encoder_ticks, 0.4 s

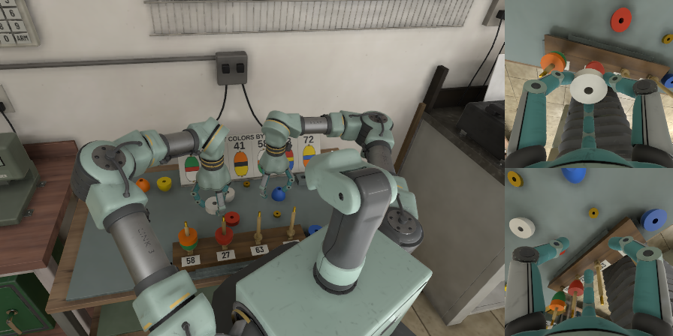R joints 98 50 -93 112 -120 111 35, 456 -249 179, 0 1 -100, -99 17 0, 67, tips 0 -42 147, 36 21 146, -36 21 147. L joints 116 7 -109 94 -90 89 -18, 456 -32 226, 0 0 -100, 32 -95 0, 48, tips 0 32 146, 28 -16 146, -27 -16 146. Torso joints 288. Base. Camera -112 277 890, 61 -48 -63, -59 -80 3
3167,2622,990,3323,686,3310,2450,67,0,-42,147,36,21,146,-36,21,147,3372,2123,810,3113,1020,3058,1843,48,0,32,146,28,-16,146,-27,-16,146,288,0,0,2048

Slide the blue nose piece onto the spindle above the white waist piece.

3097,2655,951,3159,665,3216,2299,67,0,-41,146,36,21,146,-36,21,146,3380,2112,818,3165,1029,3033,1911,33,0,13,139,4,-2,134,-3,-3,135,289,0,0,2048
